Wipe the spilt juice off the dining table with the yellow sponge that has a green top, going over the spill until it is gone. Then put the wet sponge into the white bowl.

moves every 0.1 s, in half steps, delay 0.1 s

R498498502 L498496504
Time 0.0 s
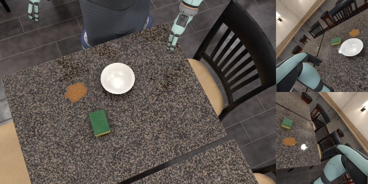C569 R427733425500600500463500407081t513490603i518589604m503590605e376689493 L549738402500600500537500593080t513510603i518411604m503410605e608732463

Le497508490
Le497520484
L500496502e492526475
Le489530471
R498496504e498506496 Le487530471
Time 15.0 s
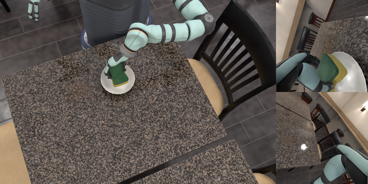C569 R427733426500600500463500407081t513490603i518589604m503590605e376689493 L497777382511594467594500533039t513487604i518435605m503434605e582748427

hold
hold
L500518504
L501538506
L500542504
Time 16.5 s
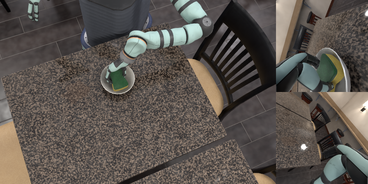C569 R427733426500600500463500407081t513490603i518589604m503590605e376689493 L497790383512594468594500533042t513488605i518434606m503433606e583755429

Lt500516500i500484500m500485500
Lt500513499i500487499m500488499
Lt500506499i500495499m500495499
L498484502
L498460502t500499500i500501500
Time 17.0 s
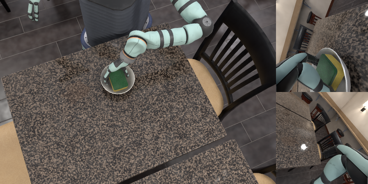C569 R427733426500600500463500407081t513490603i518589604m503590605e376689493 L497790383512594468594500533077t513506605i518416606m503416605e583755429

L501436508t500505499i500495499m500494500
L506420518
L511414529
L516420545
L517430551
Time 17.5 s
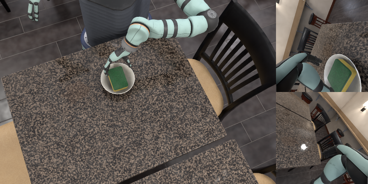C569 R427733426500600500463500407081t513490603i518589604m503590605e376689493 L499771387511594467594500533080t513510603i518411604m503410605e584744428

L517442551
L514454545
L511462535
L508472523
L505486512
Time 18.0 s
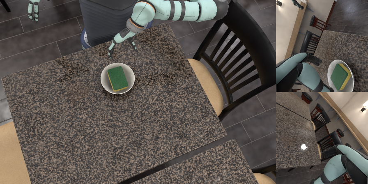C569 R427733426500600500463500407081t513490603i518589604m503590605e376689493 L503758398511594467594500533080t513510603i518411604m503410605e590731434

hold
hold
hold
hold
hold
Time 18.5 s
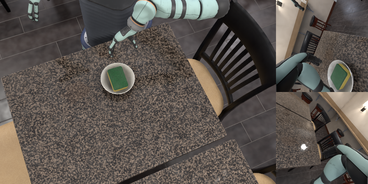C569 R427733425500600500463500407081t513490603i518589604m503590605e376689493 L503758399511594468594500533080t513510603i518411604m503410605e591729435

hold
hold
hold
hold
hold
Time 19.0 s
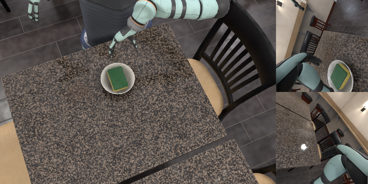C569 R427733426500600500463500407081t513490603i518589604m503590605e376689493 L503758399512594468594500533080t513510603i518411604m503410605e591729435

hold
hold
hold
hold
hold
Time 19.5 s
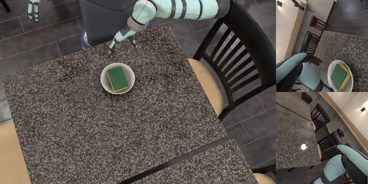C569 R427733426500600500463500407081t513490603i518589604m503590605e376689493 L503758399512594468594500533080t513510603i518411604m503410605e591729435

done
